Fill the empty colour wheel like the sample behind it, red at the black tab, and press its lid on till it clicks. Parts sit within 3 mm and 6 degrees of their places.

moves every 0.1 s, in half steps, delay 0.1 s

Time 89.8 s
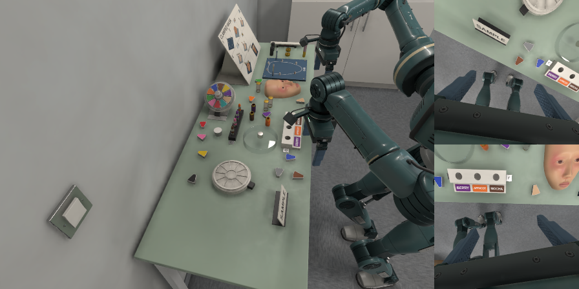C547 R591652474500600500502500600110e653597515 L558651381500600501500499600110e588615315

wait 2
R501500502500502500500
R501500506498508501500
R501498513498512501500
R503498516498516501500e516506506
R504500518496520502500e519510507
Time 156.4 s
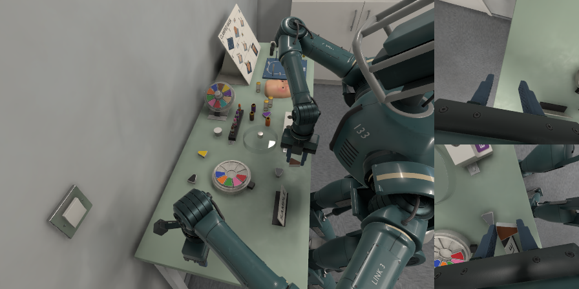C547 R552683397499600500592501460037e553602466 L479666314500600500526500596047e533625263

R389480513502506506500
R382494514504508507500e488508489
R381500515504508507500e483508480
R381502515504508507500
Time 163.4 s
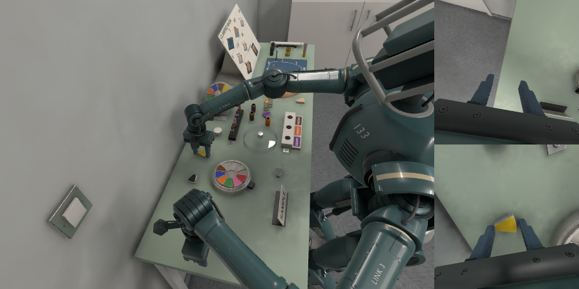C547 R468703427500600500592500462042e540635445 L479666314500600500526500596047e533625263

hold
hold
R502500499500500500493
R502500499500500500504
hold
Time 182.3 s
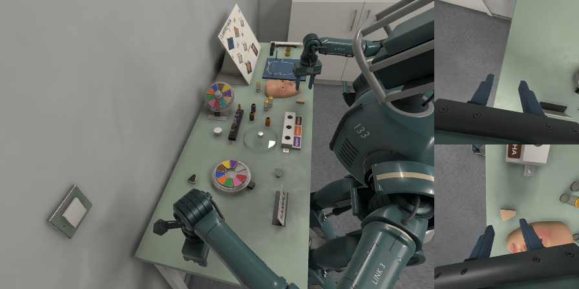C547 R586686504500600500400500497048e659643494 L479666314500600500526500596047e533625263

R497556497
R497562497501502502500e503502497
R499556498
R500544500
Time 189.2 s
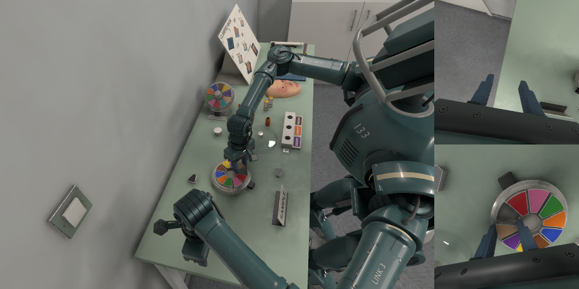C547 R506698403500600500424500435037e546625465 L479666314500600500526500596047e533625263

hold
R498502501501500502511
hold
hold
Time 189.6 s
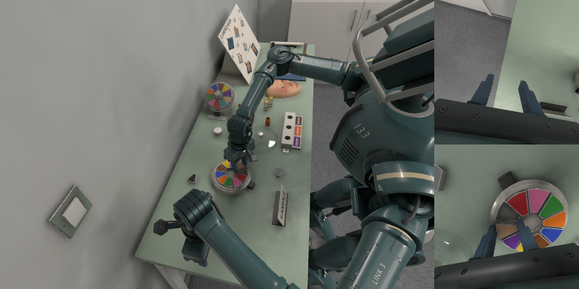C547 R506698403500600500424500435043e546625464 L479666314500600500526500596047e533625263

hold
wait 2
R500478500
R500452500
R500422503
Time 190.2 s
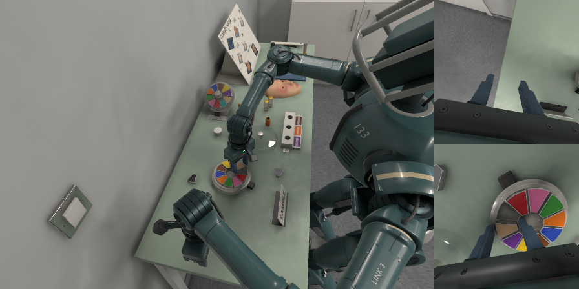C547 R505696403500600501424500435048e546624465 L479666314500600500526500596047e533625263

R499400508
R497390518
R497386534
R496400561501498502500
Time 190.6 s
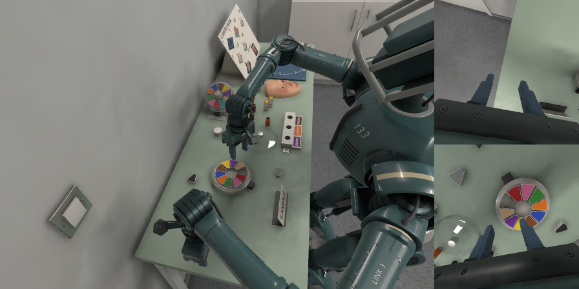C547 R505676406499600501424500434048e549615467 L479666314500600500526500596047e533625263

R495424585503494503500
R492456607508486506500
R491482621510480510500e551492559
R491496627513476513500
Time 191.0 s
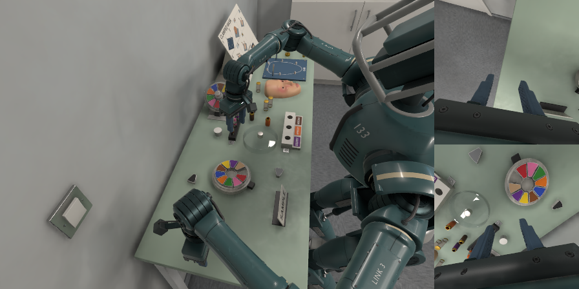C547 R504659423496600503428499430048e558608477 L479666314500600500526500596047e533625263

R489500625514474514500
R489500625513474515500
R491500624513474515500
R490502623511474517500
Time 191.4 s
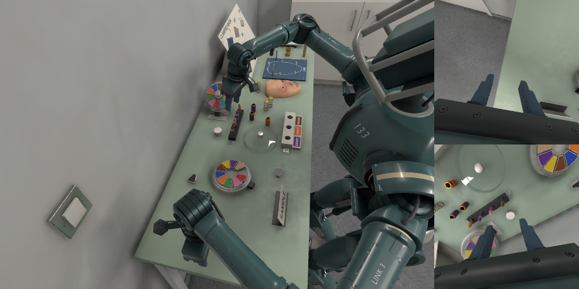C547 R502658451484598510443499418048e571610490 L479666314500600500526500596047e533625263

R488500621508474516500
R488500621508474516500e563520536
R490500623510474518500e562520532
R490498623508474519500e558524527
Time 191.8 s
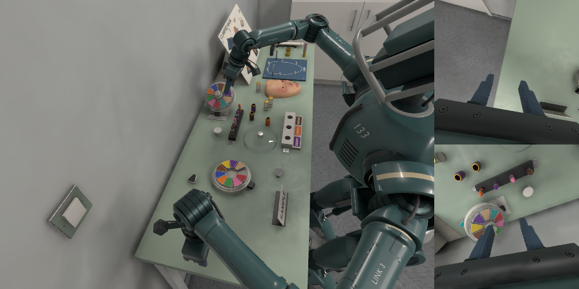C547 R499658478470594512461499408048e585615500 L479666314500600500526500596047e533625263

R490498623508474519500e551522521
R488498621507474518500
R490500617504476517500
R493514617503478516500
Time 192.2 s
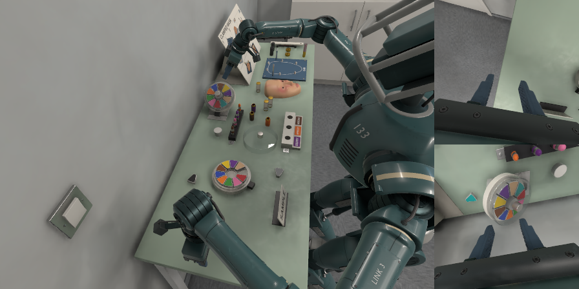C547 R497657506454588509480499402048e596620505 L479666314500600500526500596047e533625263

R492530613503482513500
R494562590504490507500
R497592565503496503500
R499604540501498502500
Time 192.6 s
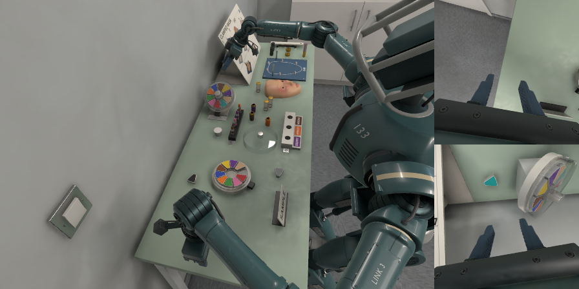C547 R495665529445584503492499400048e597626506 L479666314500600500526500596047e533625263

R500602518
R499584506
R500558500
R502530499
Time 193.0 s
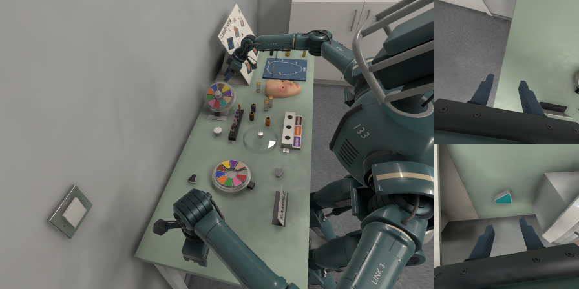C547 R494686535444583503493499400048e594633505 L479666314500600500526500596047e533625263

hold
hold
hold
R497522500
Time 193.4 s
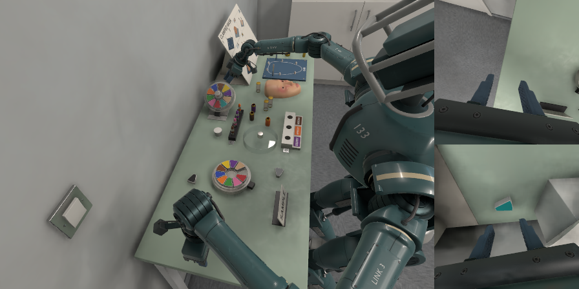C547 R494690535444583503493499400048e594635505 L479666314500600500526500596047e533625263

R493544501503498500500
R494552499e483516496
R497546500e488512495
R500528500
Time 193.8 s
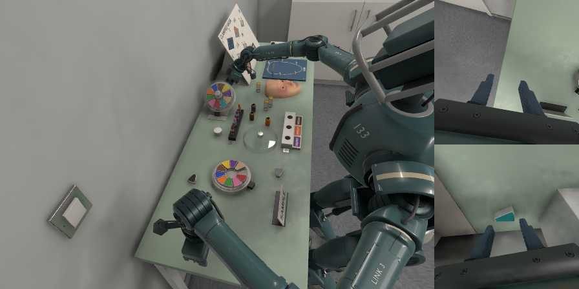C547 R493699535444583504494500400048e592637504 L479666314500600500526500596047e533625263

R500510500
R500502500
hold
R500500500500500500485
hold
